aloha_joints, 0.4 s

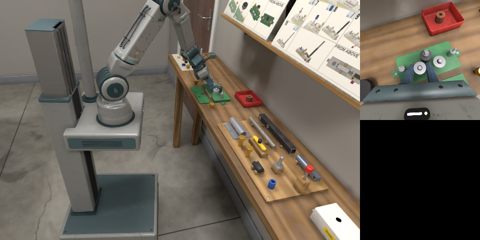R joints -20 31 24 119 -91 36 -60, 530 269 37, 61 -4 -79, -5 -100 1, 31. Torso joints 448. Base. Camera 248 -942 679, 8 81 -58, 100 -6 6
[-0.347, 0.544, 0.418, 2.079, -1.581, 0.621, -1.041, 0.28, 0.448, 0.000, 0.000, 0.000]

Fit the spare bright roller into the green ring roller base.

[-0.354, 0.554, 0.412, 2.082, -1.607, 0.627, -1.014, 0.19, 0.448, 0.000, 0.000, 0.000]
